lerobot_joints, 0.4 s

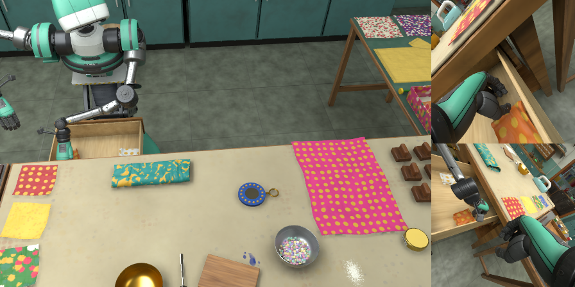R joints 58 110 -55 128 110 -44 -20, 394 -340 953, 0 1 -100, 82 57 1, 23, tips 15 28 124, 21 65 125, 4 66 125, -12 66 122, -28 68 109. L joints 68 -4 -93 72 25 -76 87, 482 -159 726, -2 0 -100, -100 1 2, 22, tips 15 -28 124, 21 -65 125, 4 -66 125, -13 -66 121, -28 -68 109. Torso joints 225. Base. Camera 1759 421 2270, -66 8 -75, 10 99 1
{"right_j1.pos": 58.1, "right_j2.pos": 109.8, "right_j3.pos": -55.0, "right_j4.pos": 127.8, "right_j5.pos": 110.2, "right_j6.pos": -43.6, "right_j7.pos": -19.8, "right_grip.pos": 24, "right_thumb_x.pos": 15.1, "right_thumb_y.pos": 27.7, "right_thumb_z.pos": 124.3, "right_index_x.pos": 21.0, "right_index_y.pos": 65.4, "right_index_z.pos": 125.2, "right_middle_x.pos": 4.0, "right_middle_y.pos": 65.6, "right_middle_z.pos": 125.4, "right_ring_x.pos": -12.5, "right_ring_y.pos": 66.0, "right_ring_z.pos": 121.5, "right_little_x.pos": -27.7, "right_little_y.pos": 67.9, "right_little_z.pos": 109.0, "left_j1.pos": 67.7, "left_j2.pos": -4.3, "left_j3.pos": -93.3, "left_j4.pos": 72.1, "left_j5.pos": 24.5, "left_j6.pos": -75.6, "left_j7.pos": 87.0, "left_grip.pos": 23, "left_thumb_x.pos": 15.1, "left_thumb_y.pos": -28.1, "left_thumb_z.pos": 124.0, "left_index_x.pos": 20.7, "left_index_y.pos": -65.5, "left_index_z.pos": 125.4, "left_middle_x.pos": 4.0, "left_middle_y.pos": -65.7, "left_middle_z.pos": 125.2, "left_ring_x.pos": -12.7, "left_ring_y.pos": -66.2, "left_ring_z.pos": 121.2, "left_little_x.pos": -27.5, "left_little_y.pos": -67.7, "left_little_z.pos": 109.3, "t1.pos": 224.8, "forward.pos": 0.0, "left.pos": 0.0, "turn_left.pos": 0.0}

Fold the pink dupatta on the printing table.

{"right_j1.pos": 58.1, "right_j2.pos": 109.8, "right_j3.pos": -55.0, "right_j4.pos": 127.9, "right_j5.pos": 110.2, "right_j6.pos": -43.6, "right_j7.pos": -19.8, "right_grip.pos": 24, "right_thumb_x.pos": 14.9, "right_thumb_y.pos": 26.9, "right_thumb_z.pos": 124.6, "right_index_x.pos": 20.8, "right_index_y.pos": 65.8, "right_index_z.pos": 125.3, "right_middle_x.pos": 4.0, "right_middle_y.pos": 65.6, "right_middle_z.pos": 125.4, "right_ring_x.pos": -12.1, "right_ring_y.pos": 65.9, "right_ring_z.pos": 122.0, "right_little_x.pos": -27.5, "right_little_y.pos": 67.4, "right_little_z.pos": 108.9, "left_j1.pos": 66.6, "left_j2.pos": -3.8, "left_j3.pos": -91.2, "left_j4.pos": 73.4, "left_j5.pos": 22.0, "left_j6.pos": -77.2, "left_j7.pos": 86.1, "left_grip.pos": 24, "left_thumb_x.pos": 15.1, "left_thumb_y.pos": -27.5, "left_thumb_z.pos": 124.2, "left_index_x.pos": 20.7, "left_index_y.pos": -65.4, "left_index_z.pos": 125.4, "left_middle_x.pos": 4.1, "left_middle_y.pos": -66.1, "left_middle_z.pos": 125.4, "left_ring_x.pos": -12.6, "left_ring_y.pos": -66.3, "left_ring_z.pos": 121.2, "left_little_x.pos": -28.1, "left_little_y.pos": -67.6, "left_little_z.pos": 109.7, "t1.pos": 224.7, "forward.pos": 0.0, "left.pos": -0.1, "turn_left.pos": 0.0}
